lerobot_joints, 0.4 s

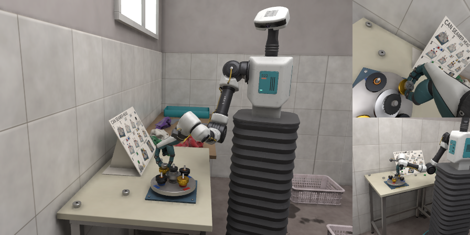R joints 18 8 90 -30 -107 82, 433 -386 948, 0 1 -100, -8 -100 -1, 23, tips 14 28 124, 23 66 125, 6 65 125, -10 43 56, -22 42 51. Torso joints 451. Base. Camera 1445 43 1379, -92 -35 -20, -36 93 2
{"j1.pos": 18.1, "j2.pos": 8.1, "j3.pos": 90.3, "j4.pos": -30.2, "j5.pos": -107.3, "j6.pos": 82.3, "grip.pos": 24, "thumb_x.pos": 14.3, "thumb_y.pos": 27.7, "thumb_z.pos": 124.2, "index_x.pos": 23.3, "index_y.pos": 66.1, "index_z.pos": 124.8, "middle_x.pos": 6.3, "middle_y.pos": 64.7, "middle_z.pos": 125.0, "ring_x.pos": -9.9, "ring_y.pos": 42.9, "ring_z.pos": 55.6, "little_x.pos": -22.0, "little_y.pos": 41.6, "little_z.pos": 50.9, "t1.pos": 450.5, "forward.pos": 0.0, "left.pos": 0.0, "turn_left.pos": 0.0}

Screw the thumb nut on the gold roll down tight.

{"j1.pos": 15.6, "j2.pos": 8.9, "j3.pos": 94.5, "j4.pos": -28.7, "j5.pos": -103.3, "j6.pos": 74.7, "grip.pos": 8, "thumb_x.pos": 18.3, "thumb_y.pos": 37.6, "thumb_z.pos": 122.2, "index_x.pos": 23.3, "index_y.pos": 62.1, "index_z.pos": 124.8, "middle_x.pos": 6.1, "middle_y.pos": 60.2, "middle_z.pos": 123.6, "ring_x.pos": -10.0, "ring_y.pos": 43.2, "ring_z.pos": 55.5, "little_x.pos": -21.6, "little_y.pos": 41.6, "little_z.pos": 50.9, "t1.pos": 450.5, "forward.pos": 0.1, "left.pos": 0.0, "turn_left.pos": 0.0}
